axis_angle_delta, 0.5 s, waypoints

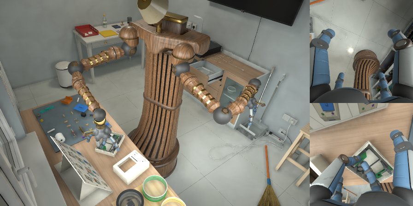R 658 5 79, 2 0 -100, -95 -32 -2, 6, tips 0 -13 178, 116 0 177, 0 13 179, -115 0 177. L -152 715 210, 0 -1 -100, 66 75 0, 195, tips 0 110 179, 110 0 179, 0 -110 179, -110 0 179. Base. Camera 1322 837 1279, -66 -42 -62, -58 82 6

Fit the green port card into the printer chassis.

right position: 0.0 0.1 -0.6; rotation: 0.63 -0.77 -0.02 0.4; gripper: 0.0; thumb: 0.0 0.6 -0.4; index: 0.0 0.0 0.0; middle: 0.0 -1.0 -0.6; ring: 0.0 0.0 0.0
left position: 0.0 0.0 0.0; rotation: 0.90 0.40 0.18 0.1
base: 0.0 0.0 0.0
